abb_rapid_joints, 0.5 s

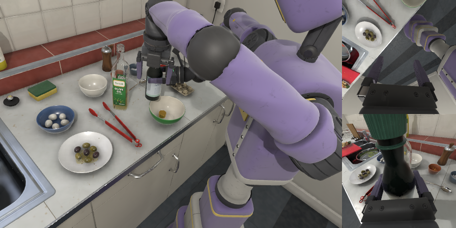R joints 30 92 -92 115 -71 -58 -30, 307 -356 191, 98 -6 -18, -6 -100 1, 62. L joints 120 -15 -106 66 -54 82 155, 309 -135 337, -1 0 -100, -99 17 1, 68. Torso joints 548. Camera 334 401 706, -12 -72 -68, -99 4 14
T_ROB_R: MoveAbsJ [29.7,92.3,-91.9,114.8,-70.5,-58.1,-29.7], vmax, fine, tool0;
T_ROB_R: g_MoveTo 61.5;
T_ROB_L: MoveAbsJ [120.0,-14.7,-105.9,66.2,-54.5,81.7,154.6], vmax, fine, tool0;
T_ROB_L: g_MoveTo 68.0;
Set_torso [548.3];

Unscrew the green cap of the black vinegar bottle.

T_ROB_R: MoveAbsJ [28.4,87.3,-91.4,101.7,-57.2,-63.2,-26.4], vmax, fine, tool0;
T_ROB_R: g_MoveTo 51.5;
T_ROB_L: MoveAbsJ [120.0,-14.6,-105.9,66.3,-54.5,81.7,154.6], vmax, fine, tool0;
